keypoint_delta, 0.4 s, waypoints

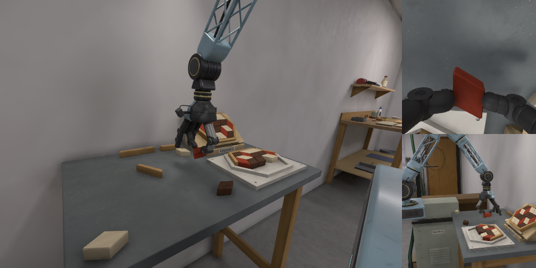R 6 215 628, -1 100 1, -62 -1 79, 30, tips 0 -29 158, 30 95 176, 0 25 160, -30 95 176. Base. Camera 295, 2 24 97, 100 -7 0

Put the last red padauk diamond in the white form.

R569501509474499504525499494t500503498i500500500m500494498r500500500
